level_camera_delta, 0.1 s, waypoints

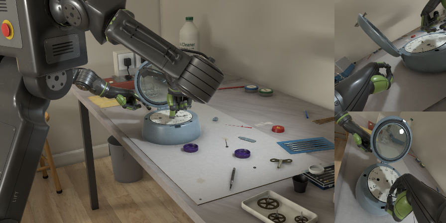R 2 475 1297, -10 99 2, 21 0 98, 1, tips 17 35 106, 18 57 108, 7 44 68, -9 41 61, -21 39 55. L -150 528 1491, 36 93 -9, -88 31 -36, 0, tips 33 -78 94, 29 -110 122, 5 -40 64, -10 -38 59, -22 -37 54. Base. Camera 554, -1 33 94, 100 4 0

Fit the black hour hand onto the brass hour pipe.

R497500520500494500499t500502499i501498498m500500499r500500500l500500500 L500500500i500500500m500501501r500500500l500500501 B500500500
